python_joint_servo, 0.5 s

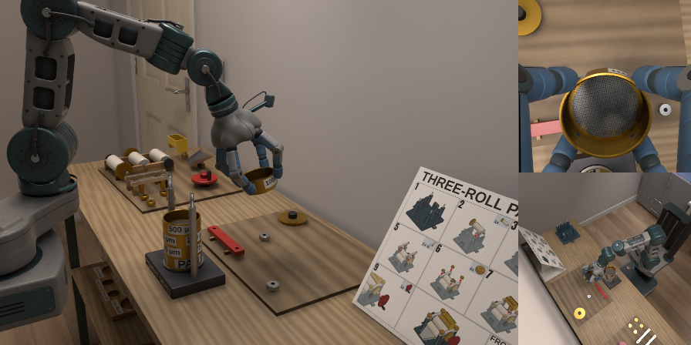R joints -45 66 3 114 -1 37 121, 581 -36 206, 40 -14 -91, -73 -64 -22, 74, tips 0 -45 157, 46 0 157, 0 48 157, -47 0 158. Torso joints 592. Base. Camera 77 -904 562, 48 82 -33, 87 -50 1
arm.servo_j([-0.780, 1.157, 0.054, 1.997, -0.021, 0.654, 2.108])
arm.gripper.move(0.074)
arm.move_thumb(0.000, -0.045, 0.157)
arm.move_index(0.046, 0.000, 0.157)
arm.move_middle(0.000, 0.048, 0.157)
arm.move_ring(-0.047, 0.000, 0.158)
torso.move(0.592)
base.move(0.000, 0.000, 0.000)

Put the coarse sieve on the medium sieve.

arm.servo_j([-0.852, 1.357, -0.323, 2.120, -0.093, 0.928, 1.971])
arm.gripper.move(0.059)
arm.move_thumb(0.000, -0.029, 0.152)
arm.move_index(0.023, 0.000, 0.150)
arm.move_middle(0.000, 0.023, 0.150)
arm.move_ring(-0.022, 0.000, 0.150)
